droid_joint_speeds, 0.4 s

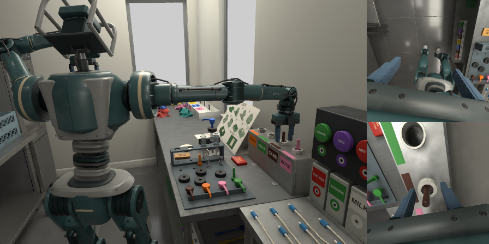R joints 81 89 -95 35 102 -82 -69, 236 -789 195, 0 0 -100, 26 -97 0, 52. L joints 142 41 -102 111 135 -98 70, 322 144 487, 0 0 -100, 0 -100 0, 110. Torso joints 474. Base. Camera -817 -430 595, 96 9 -28, 8 -100 -5

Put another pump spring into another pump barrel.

[0.04, 0.01, 0.04, 0.02, -0.07, -0.05, 0.01, 0.53, 0.00, 0.00, 0.00, 0.00, 0.00, 0.00, 0.00, 0.00, 0.000, 0.000, 0.000, 0.000]
